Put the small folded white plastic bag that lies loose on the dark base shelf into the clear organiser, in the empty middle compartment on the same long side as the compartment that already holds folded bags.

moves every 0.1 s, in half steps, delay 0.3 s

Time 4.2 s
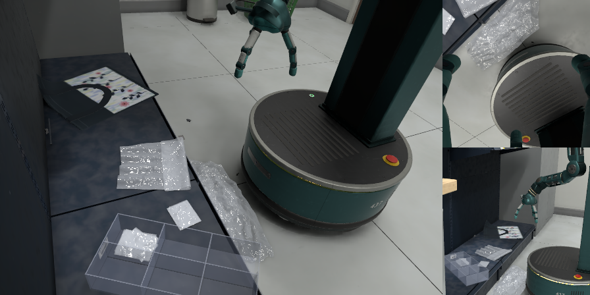C540 R534581433499600500568501573148t500416653i573542653m427542653e606495447

hold
R495500493499496504500t500506500i495497500m505497500
R490500479500490508500t500512500i490494500m510494500
R485500466501482515500i490494500m510494500
R481500455500476518500t500509500i491495500m509495500
R478500450500472520500t500506500i491495500m509495500
R476500448497472522500t500505500i491495500m509495500
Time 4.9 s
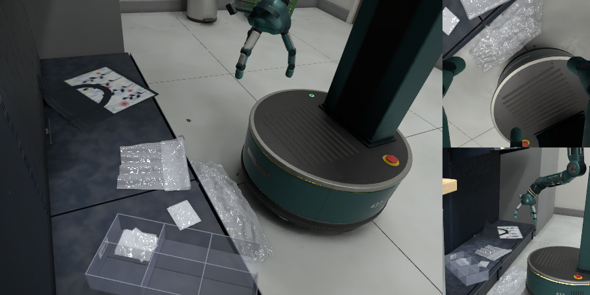C540 R533581430495600500564503577135t500424653i566538653m434538653e606495448

R476500448497472522500t500505500i491495500m509495500
R476500450499470522500t500507500i492495500m508495500
R476500450499470522500t500508500i497498500m503498500
R476500450499472522500t500508500i497498500m503498500
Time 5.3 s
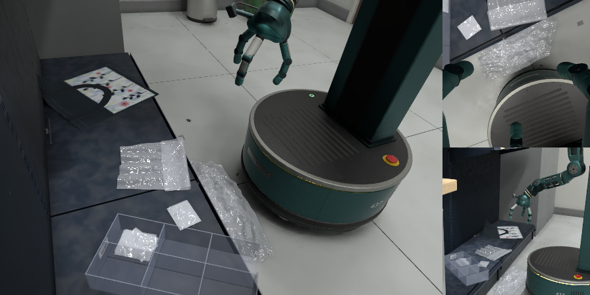C540 R527582419480598497546512588113t500433653i555532653m445532653e604495451

R476500448498472520500t500499500i495497500m505497500
R476500448498472520500t500511500i479488497m521488497
R476500450499472522500t500501500i499500500m501500500
R476500450499472522500t500504500i499499500m501499500
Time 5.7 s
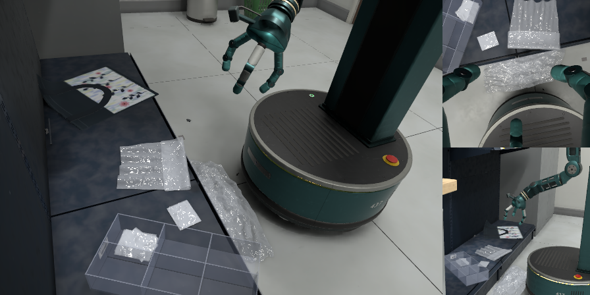C540 R521582407463593490520518596098t500441653i549528653m451528653e597496451

R474500449499470522500i510506501m490506501
R474500449499470522500
R476500450498472520500
R476500450498472520500
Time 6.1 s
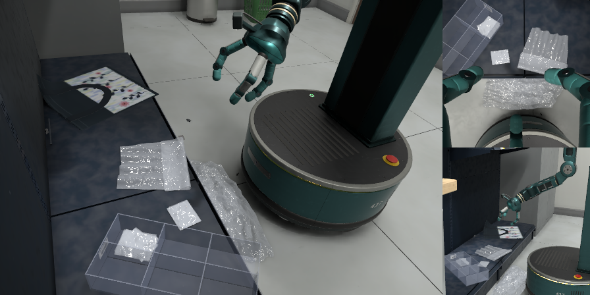C540 R516581397453586482499520598087t500444653i543525653m457525653e592497449

R477500452500472520500
R479502457500474518500
R481502463501478516500
R484500470499482514500
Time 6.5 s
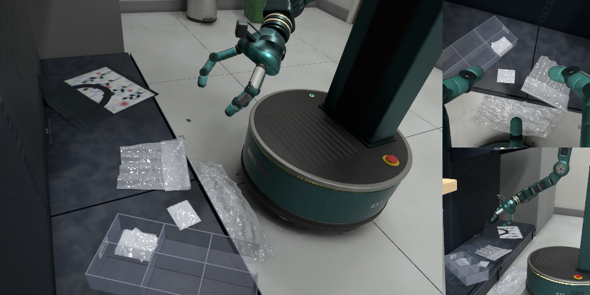C540 R510581385445578470475519595093t500445653i547527653m453527653e583497445

R490498479500488508500
hold
hold
hold
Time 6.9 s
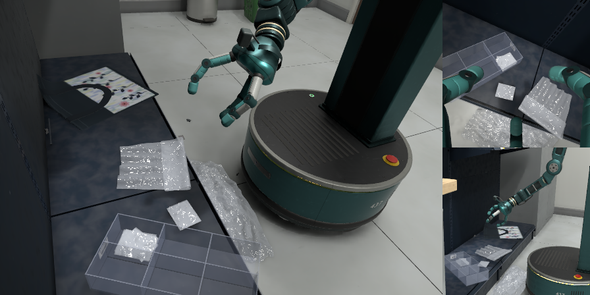C540 R507581378441571462459515590094t500445653i548527653m452527653e574496439

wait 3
Re507510504
Re513518507
Re516522510
R498498500e518524510
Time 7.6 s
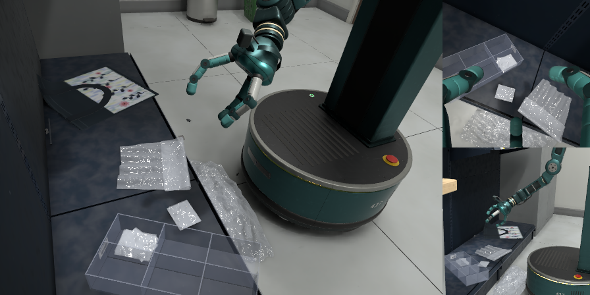C540 R506581377441571461458515590094t500445653i548527653m452527653e573495439

Re520526512
Re520530512
Re522532513
Re522534513
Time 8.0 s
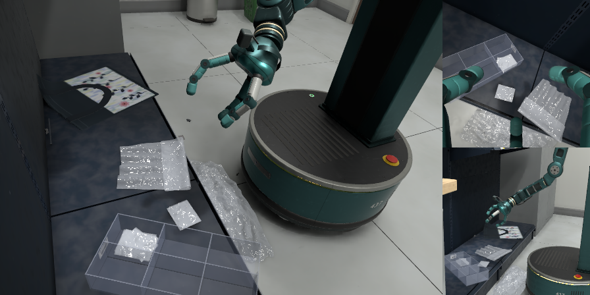C540 R506581377441571461458514590094t500445653i548527653m452527653e576500440

Re520536512
Re520540512
Re520542512
Re518542510
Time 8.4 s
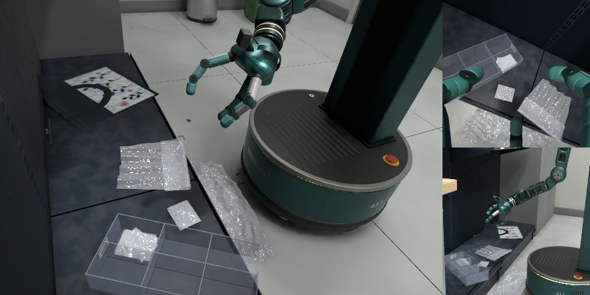C540 R506581377441571461458514590094t500445653i548527653m452527653e581507443

R500498498e516540510
Re514540509
Re513540507
Re511540506
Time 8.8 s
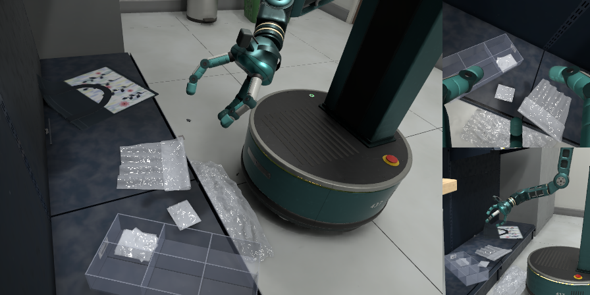C540 R506581377441571461458514590094t500445653i548527653m452527653e585515446

Re511540506
Re509540506
R498500500e507540504
Re507540504
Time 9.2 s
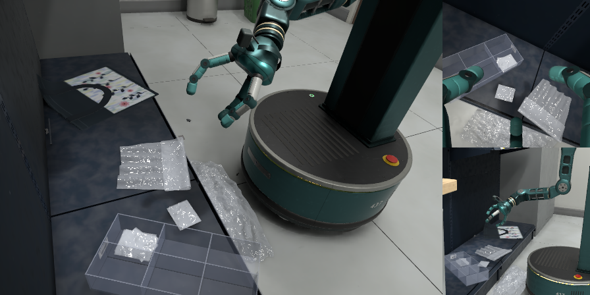C540 R507581377441571461458514590094t500445653i548527653m452527653e588524447

Re505540503
Re505540503
Re503540503
Re504540501
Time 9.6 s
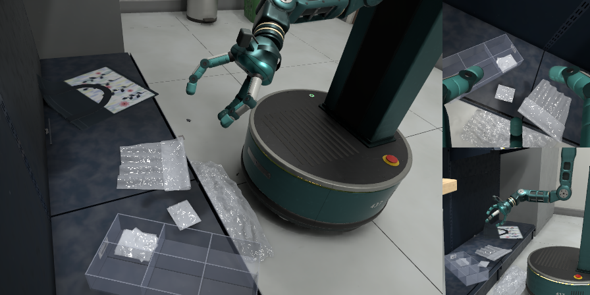C540 R506581377441571461458514590094t500445653i548527653m452527653e589533448

Re502540500
Re500540500
Re500540500
Re498538500
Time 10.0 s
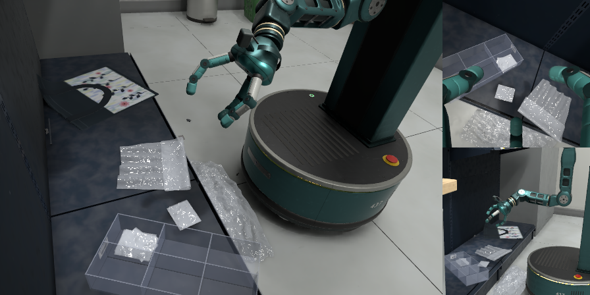C540 R506581377441571461458514590094t500445653i548527653m452527653e590542449

Re498530500
R500502500e498524500
Re500520500
hold
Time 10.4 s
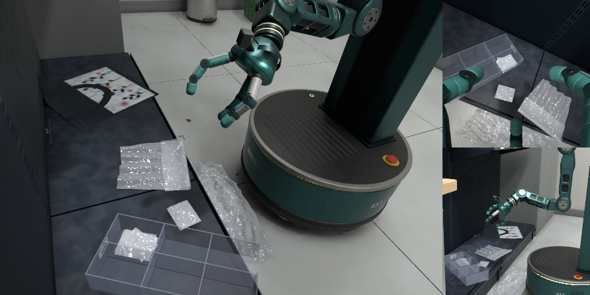C540 R506581377441571461458514590094t500445653i548527653m452527653e589550448

Re500512500
hold
hold
hold
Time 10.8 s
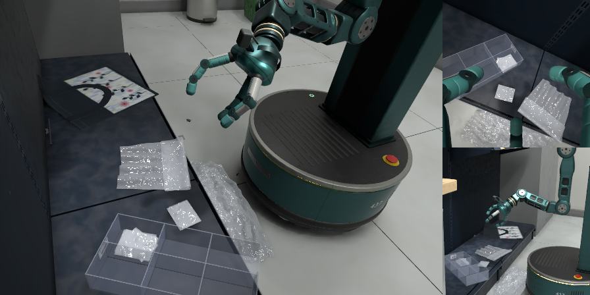C540 R506581377441571461458514590094t500445653i548527653m452527653e589554448

hold
R500502500
R500508500e502510500
R500516500e502520500
R500526500e502530500
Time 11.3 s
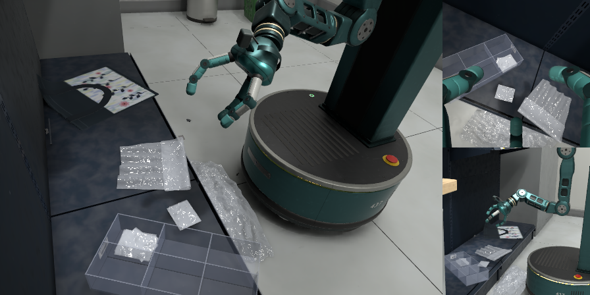C540 R506581377441571461458514590094t500445653i548527653m452527653e589555448

R500538500e502536500
R500548500e502540500
R500552500e503540503
R500546500e502540500
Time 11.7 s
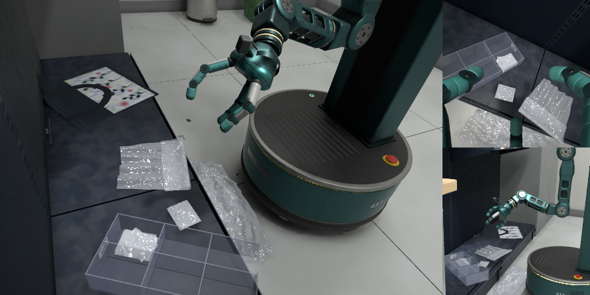C540 R506585377441571461458514590094t500445653i548527653m452527653e589559448

R500542500e502540500
R500538500e500540500
R500538500e502540500
R500538500e500540500
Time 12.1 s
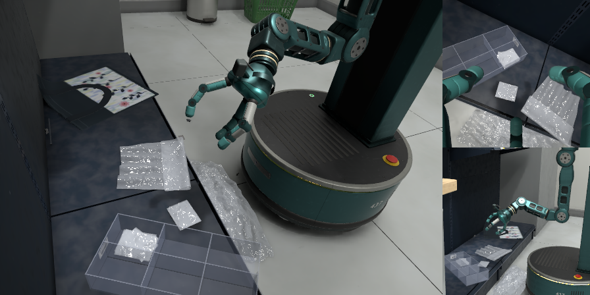C540 R506595377441571461458514590094t500445653i548527653m452527653e589568448

R500540500e502540500
R500538500e500540500
R500540500e502540500
R500538500e500540500
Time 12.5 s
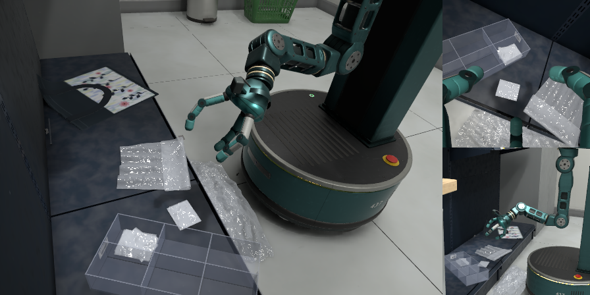C540 R506604377441571461458514590094t500445653i548527653m452527653e589577448

R500540500e502540500
R500540500e502540500
R500540500e502540500
R500540500e502540500
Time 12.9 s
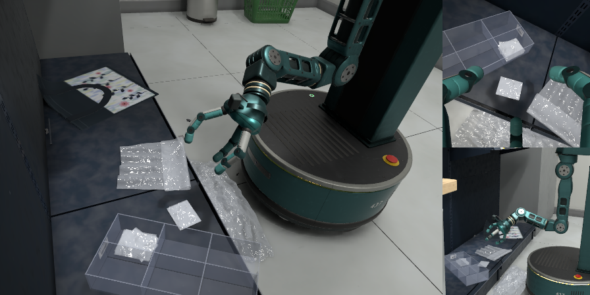C540 R506612377441571461458514590094t500445653i548527653m452527653e589585448

R500540500e502540500
R500540500e500540500
R500540500e500540500
R500536500e500540500
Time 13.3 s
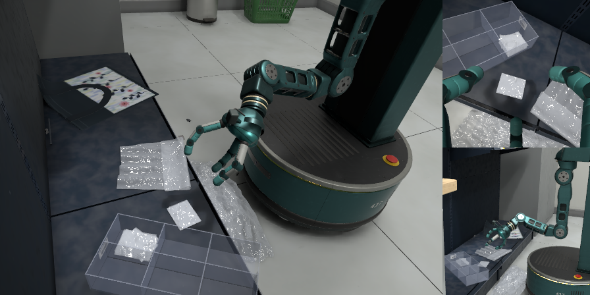C540 R506621377441571461458514590094t500445653i548527653m452527653e589594448

R500526500e498540500
R500514500e498526500
hold
hold
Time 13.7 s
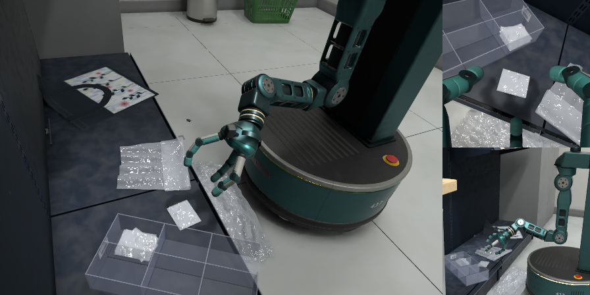C540 R506630377441571461458514590094t500445653i548527653m452527653e589603448

hold
hold
R495508497503494503500t500501500i499499500m501499500
R487514495509488508500t500502500i497498500m503498500
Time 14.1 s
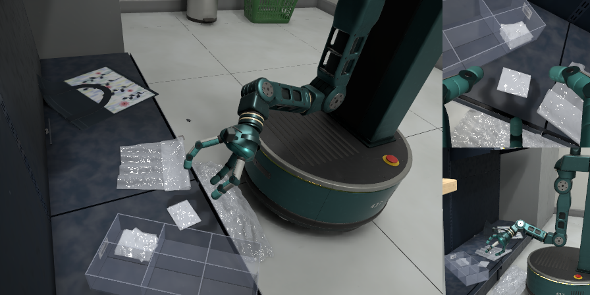C540 R506631377441571461458514590094t500445653i548527653m452527653e589606448

R479520492514482511500t500510499i486492499m514492499
R477524491518478512500t500501500i498499500m502499500
R475526491522476513500t500500499i502501500m498501500
R473528490522474513500t500496500
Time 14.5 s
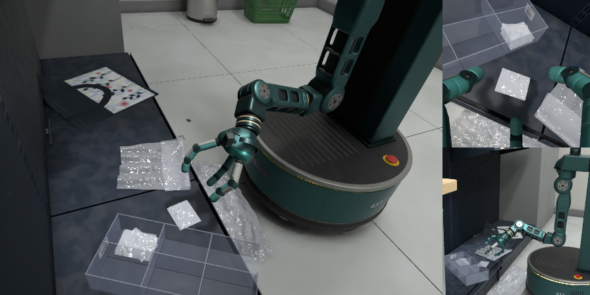C540 R505633376441570461453509588090t500446653i546527653m454527653e587606447

R474528488522474513500
R473528490522476513500
R476526489522476513500
R477524491520476512500
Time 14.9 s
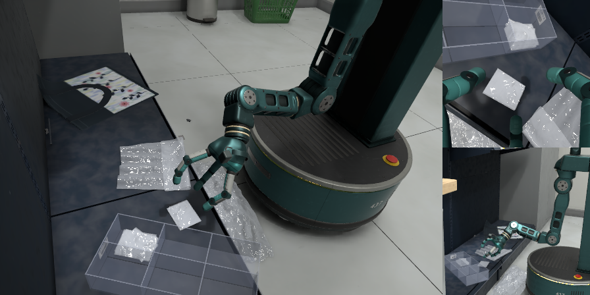C540 R499639374441571461437490577088t500447652i545526653m455526653e580605443

R483520492518478512500
R487518495516480512500
R487526495513486507500
R487534495507494504500
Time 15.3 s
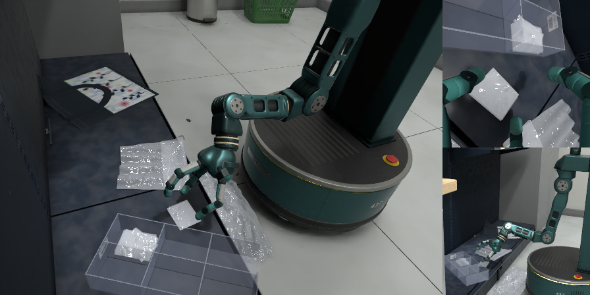C540 R493645372441571461425471560089t500447653i546526653m454526653e571604438

R493532496
R498524500
R500514500
hold
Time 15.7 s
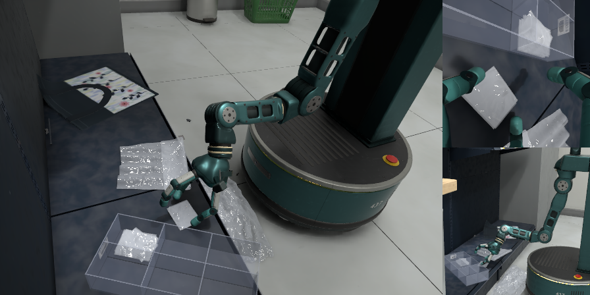C540 R491651371441571461423464553089t500447653i546526653m454526653e569603436

hold
R502504500t500503500i498499500m502499500
R502508500t500505500i496498500m504498500
R503510503t500505500
Rt500505500i496498500m504498500
